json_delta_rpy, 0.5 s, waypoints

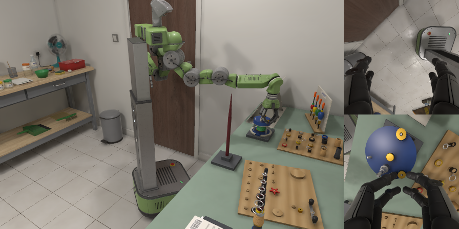R 572 -541 127, 0 0 -100, 93 -37 0, 19, tips 18 -17 147, 18 18 146, -18 9 144, -18 -10 144. L 37 471 124, 0 0 -100, 0 -100 0, 126, tips 18 74 147, 18 -74 147, -18 -74 147, -18 74 147. Base. Camera -387 -1713 820, 26 87 -41, 96 -29 -3

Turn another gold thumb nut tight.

{"right": {"position": {"x": 11.0, "y": -1.0, "z": 0.6}, "rotation": {"roll": -0.3, "pitch": -0.3, "yaw": 33.4}, "grip": 0.16, "thumb": {"thumb_x": 0.0, "thumb_y": -1.0, "thumb_z": 0.0}, "index": {"index_x": 0.0, "index_y": 0.4, "index_z": 0.0}, "middle": {"middle_x": 0.0, "middle_y": 8.3, "middle_z": 2.3}, "ring": {"ring_x": 0.0, "ring_y": -7.6, "ring_z": 2.7}}, "left": {"position": {"x": 0.0, "y": 0.2, "z": -0.1}, "rotation": {"roll": -0.1, "pitch": -0.1, "yaw": 0.0}}, "base": {"forward": -0.1, "left": 0.0, "turn_left": 0.0}}
